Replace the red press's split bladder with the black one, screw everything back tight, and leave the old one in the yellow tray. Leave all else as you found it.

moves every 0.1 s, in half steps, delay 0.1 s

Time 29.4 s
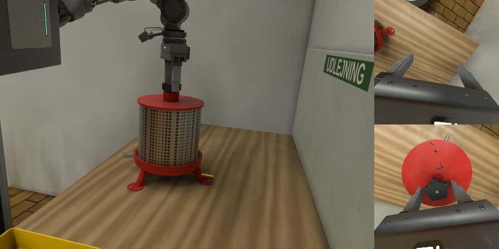C516 R490533463500600500466500594069e460446411 L481532564500600500502500600110e433445598

R498500501500500500460
R498500501500500500460
R500500500500500500460
R500498500500500500460
R500498500500492500490
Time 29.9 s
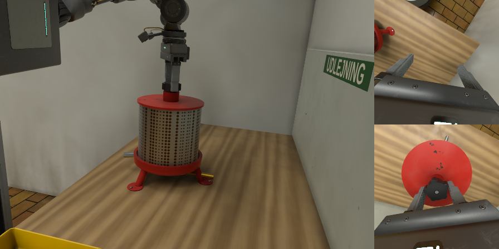C516 R489533463500600500466500594054e460446411 L481532564500600500502500600110e433445598

R500498500500452500490
R500498500500410500490
R500498500500390500500e488474508
R500498500500386500500
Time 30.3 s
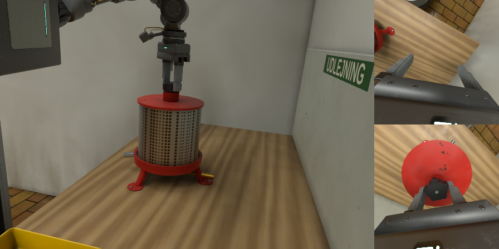C516 R489533463500600500430500572054e458443412 L481532564500600500502500600110e433445598

R500498500500384500500
R498496501500386500500e485472513
R498496501500386500500
R498496501500386500500
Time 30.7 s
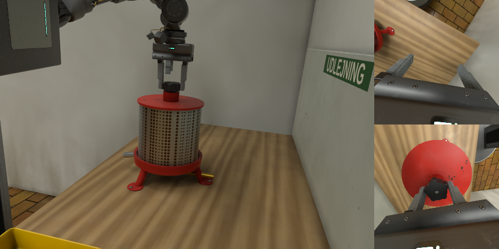C516 R490533463500600500400500496054e455438415 L481532564500600500502500600110e433445598

R498496501500386500500
R497496499500384500500
R497496499500386500500e495492504
R497494499500386500500e498496501
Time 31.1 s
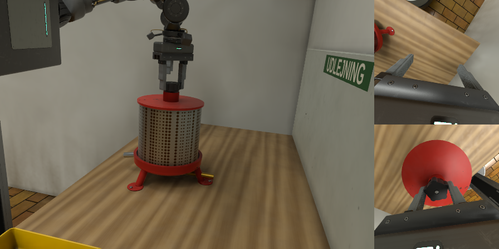C516 R490532463500600500437500423054e453435417 L481532564500600500502500600110e433445598

R497494499500386500500e498498501
R497494499500386500500e499498498
R497494499500386500500e501500496
R497494497500386500500e497494499
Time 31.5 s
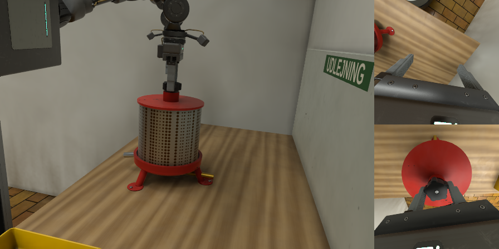C516 R490532463500600500514500401054e454435417 L481532564500600500502500600110e433445598

R497494497500386500500e497496499
R497494497500386500500e501498496
R497492497500386500500e499498498
R497492497500384500500e497496497
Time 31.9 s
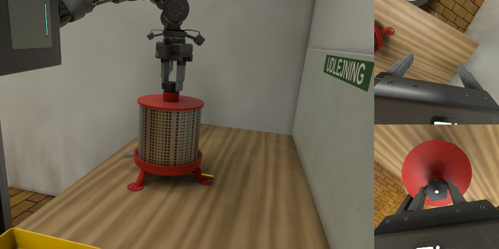C516 R490532464500600500583500444054e453434417 L481532564500600500502500600110e433445598

R499492496500384500500e499498496
R499492496500386500500e497492497
R499492496502386499500e497492497
R499492496502394499500e497494497
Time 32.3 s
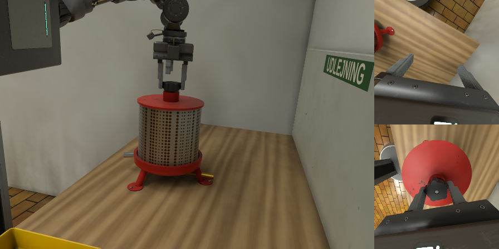C516 R490532464500600500597500524054e453434417 L481532564500600500502500600110e433445598

R499492496500432500500e498498494
R499492498500474500500
hold
hold
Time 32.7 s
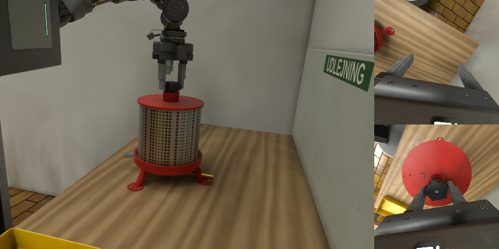C516 R489532463500600500579500562054e453434417 L481532564500600500502500600110e433445598

R499492498502500499515
hold
hold
R499492496500502500500
R499500498500508500500
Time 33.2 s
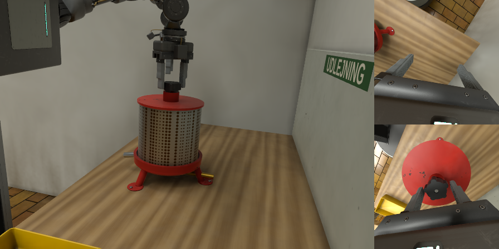C516 R490531463500600500579500562069e453434417 L481532564500600500502500600110e433445598

R500502500500546500500
R500502500500588500500
R500502500500610500500
R500500500500616500500
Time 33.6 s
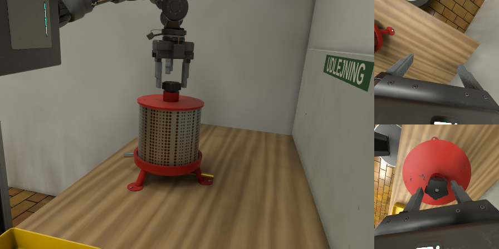C516 R490531463500600500597500523069e455437415 L481532564500600500502500600110e433445598

R498500501500614500500
R500502500500616500500
R500502500500614500500
R499500498500614500500
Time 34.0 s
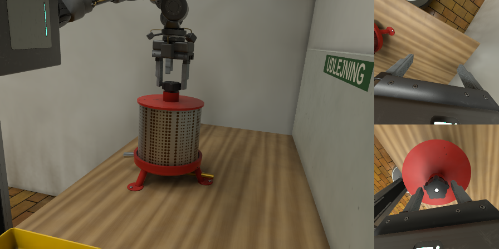C516 R490532463500600500582500442069e458443412 L481532564500600500502500600110e433445598

R499500498500614500500e505510496
R500500500500614500500e502502499
R498500501500614500500e499498503
R498500501500614500500
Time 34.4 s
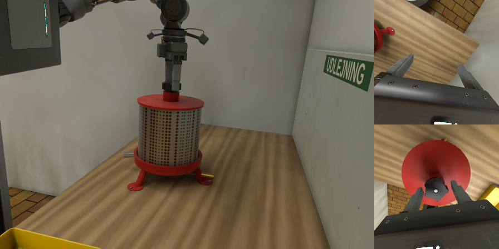C516 R490532463500600500512500401069e459445412 L481531564500600500502500600110e433445598

R500500500500614500500e500502500
R500500500500616500500e500498500
R499500498500614500500e498494501
R498502501501616502500e500500500
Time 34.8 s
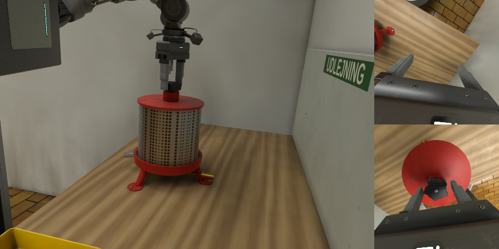C516 R489532463500600500435500424069e459445412 L481532564500600500502500600110e433445598

R500500500500614500500e501502502
R500500500500616500500e500500500
R500500500500614500500e499500498
R499500498500614500500e499500498
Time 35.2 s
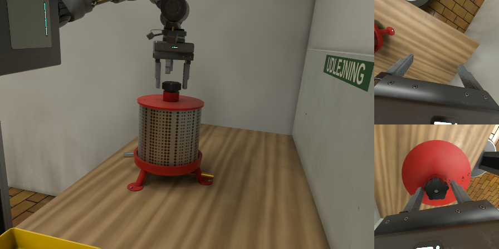C516 R490532463500600500400500498069e459445412 L481532564500600500502500600110e433445598

R499500498500614500500e501504497
R500500500500614500500e501502497
R500502500500614500500e503506497
R500502500500606500500e501502496
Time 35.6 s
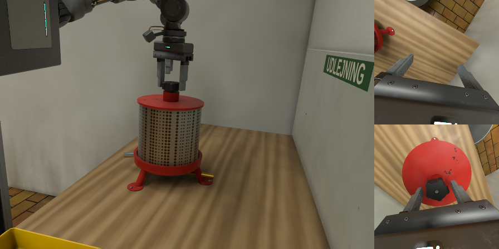C516 R489532463500600500432500573069e460446411 L481531564500600500502500600110e433445598

R500500500500568500500
hold
R500498500500504500500
hold
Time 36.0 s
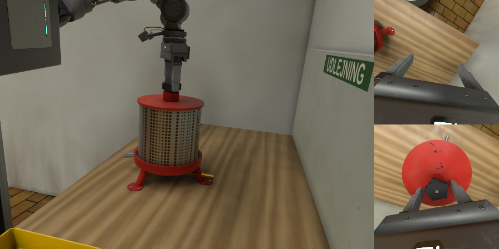C516 R490532463500600500466500594069e460446411 L481532564500600500502500600110e433445598

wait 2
R500500500500500500460
R498500501500500500460
R498500501500500500460
R499500498500500500460
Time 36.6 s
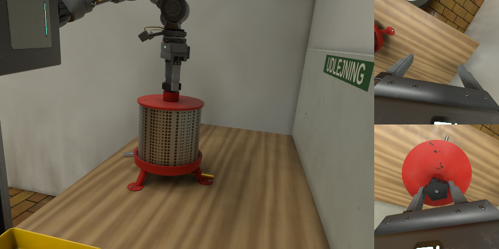C516 R489532463500600500466500594055e460446412 L481532564500600500502500600110e433445598

R499500498500500500490
R499500498500500500490
R500500500500474500490
R500500500500430500500e491480505
R500498500500398500500
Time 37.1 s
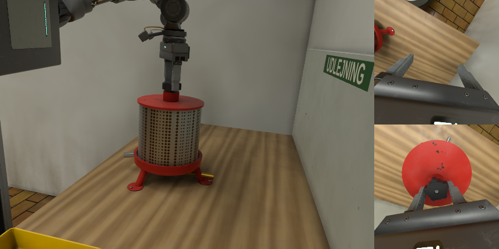C516 R489532463500600500454500589054e460446412 L481532564500600500502500600110e433445598

R500498500500388500500
R500498500500386500500e486472509
R498498501500384500500
R498498501500386500500
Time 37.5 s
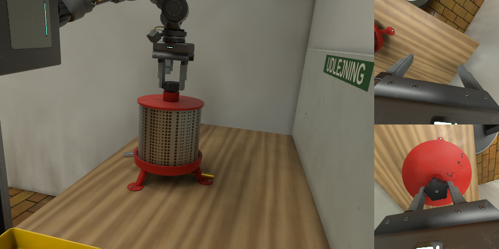C516 R490532463500600500404500527054e457440414 L481532564500600500502500600110e433445598

R497498499500386500500e484472514
R497498499500386500500
R497496499500384500500e491484510
R497496499500386500500e498498501
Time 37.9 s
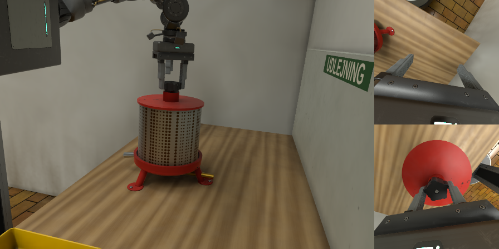C516 R490532463500600500421500438054e454435417 L481532564500600500502500600110e433445598

R497496499500384500500
R497496499500384500500e498496501
R497496499500386500500e503502497
R497496499500386500500
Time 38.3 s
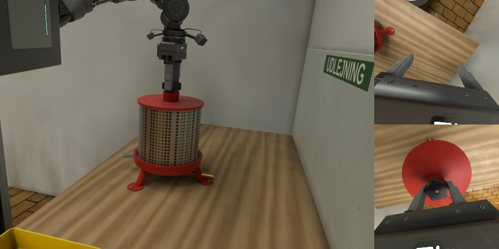C516 R490532463500600500494500400054e453434417 L481532564500600500502500600110e433445598

R497494497500386500500e498496501
R497494497500386500500e501502496
R497494497500386500500e501502496
R497494497500386500500e497496499
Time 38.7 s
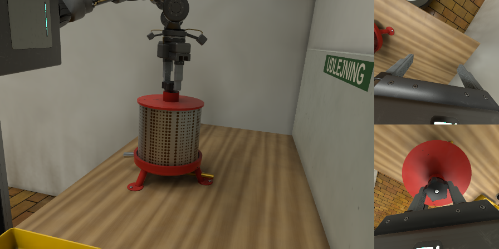C516 R490532463500600500570500429054e453434417 L481532564500600500502500600110e433445598

R497494497500386500500e499496498
R499494496500386500500e499496498
R499494496500388500500e497496499
R499492496500386500500e497496497
